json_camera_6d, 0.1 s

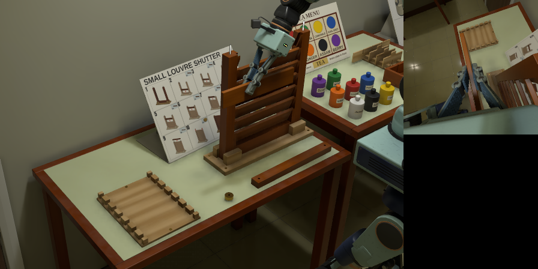R 138 -141 1704, -47 87 15, -59 -43 68, 10. Base. Camera 1169, 1 -84 -55
{"arm": {"position": [0.138, -0.141, 1.704], "rotation": [-0.660, -0.227, -0.716, -0.590, -0.434, 0.681], "gripper": 0.010}, "base": [0.000, 0.000, 0.000]}

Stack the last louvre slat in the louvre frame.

{"arm": {"position": [0.168, -0.193, 1.728], "rotation": [-0.665, -0.229, -0.711, -0.590, -0.423, 0.688], "gripper": 0.000}, "base": [0.000, 0.000, 0.000]}
